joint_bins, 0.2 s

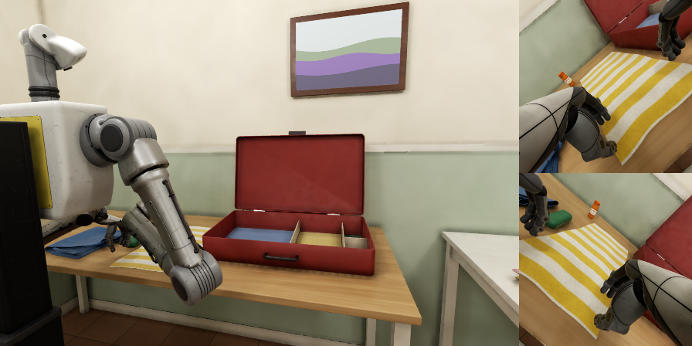R joints -3 31 -58 140 -17 -90 53, 351 -125 76, 0 0 -100, 99 13 0, 40, tips 14 23 134, 24 79 136, 6 79 136, -12 79 131. L joints -8 20 -55 137 -22 -90 44, 345 99 75, 0 0 -100, -99 13 0, 39, tips 14 -23 134, 25 -79 136, 6 -79 135, -12 -79 132. Torso joints 815. Base. Camera -506 -756 509, 95 29 -14, 29 -96 -2

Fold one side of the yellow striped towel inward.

123 131 129 117 126 143 131 98 128 128 128 128 128 128 128 128 128 128 128 128 123 129 127 117 124 142 133 97 128 128 128 128 128 128 128 128 128 128 128 128 128 128 128 128
